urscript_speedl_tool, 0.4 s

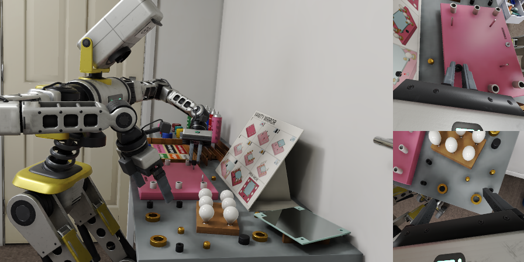R -78 314 883, 36 88 31, 65 0 -76, 110. L 22 364 1379, -5 73 -68, -100 0 7, 16. Base. Camera 430, 2 18 98, 100 -8 0

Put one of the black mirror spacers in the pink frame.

speedl(in_tool([0.000, 0.000, 0.000, 0.00, 0.00, 0.00]), a=5) # right
rq_move(0) # right
speedl(in_tool([-0.029, 0.000, 0.031, 0.00, 0.00, 0.00]), a=5) # left
rq_move(231) # left
set_base([0.000, 0.000, 0.000])
